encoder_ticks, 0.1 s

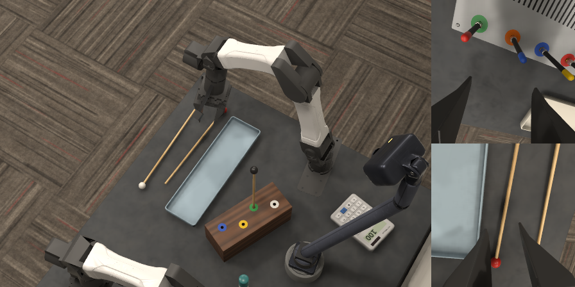R joints -8 14 102 62 78 71, 393 -272 77, 7 20 -98, 98 17 10, 38. L joints 2 22 79 78 93 2, 393 297 115, 2 5 -100, -1 100 5, 75. Camera -100 644 1826, 22 -43 -88, -92 -40 -4
1954,2207,3205,2754,2936,2861,38,2067,2302,2947,2930,3104,2075,75

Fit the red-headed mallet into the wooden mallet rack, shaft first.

1947,2192,3238,2729,2926,2949,38,2067,2302,2947,2930,3104,2075,75
